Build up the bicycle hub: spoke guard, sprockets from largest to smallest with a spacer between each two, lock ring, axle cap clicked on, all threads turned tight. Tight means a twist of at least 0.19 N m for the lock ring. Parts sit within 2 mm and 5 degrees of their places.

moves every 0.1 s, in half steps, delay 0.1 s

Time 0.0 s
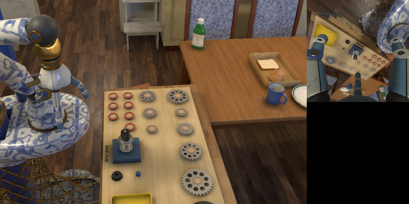C541 R437652427500600499483501598142t500418647i571541647m429541647e363615452

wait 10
B501496499
B502487497
B504475495
B506463492
B508455490
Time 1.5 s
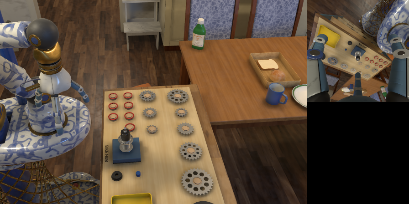C541 R438652419500600499484501599142t500418647i571541647m429541647e365615447

B509451489
B509451490
B508453490
B507461491
B505471493
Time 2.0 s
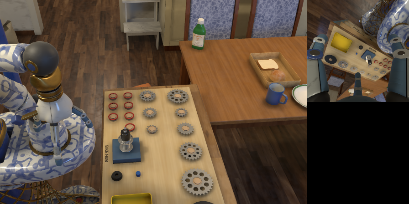C541 R445652393500600499488501599142t500418647i571541647m429541647e372615424

B503483497
hold
hold
hold
hold
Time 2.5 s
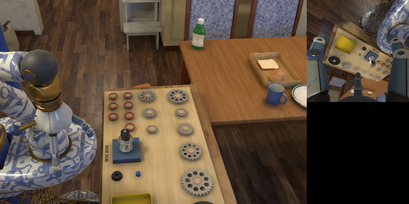C541 R446652387500600499488501599142t500418647i571541647m429541647e374615416

hold
hold
hold
R502496500
R508486503496504499500
R515470509491508496500e513480531
